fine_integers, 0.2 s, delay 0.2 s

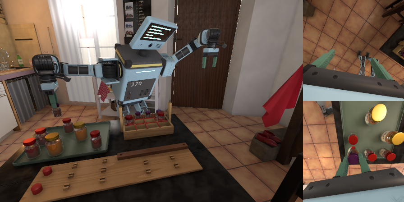R 259 -603 921, -1 0 -100, 99 -16 -1, 31. L 465 367 1079, 0 0 -100, 0 -100 0, 110. Base. Camera 1091 -543 1172, -79 51 -33, 55 84 -1
25942,-60257,92051,-23951,-20316,129,3054,46468,36723,107926,-31410,-15,2,11000,0,0,0

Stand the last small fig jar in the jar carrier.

29997,-48894,91584,-20858,-23367,-23,0,46498,36722,107946,-31417,-11,-12,11000,0,1,0
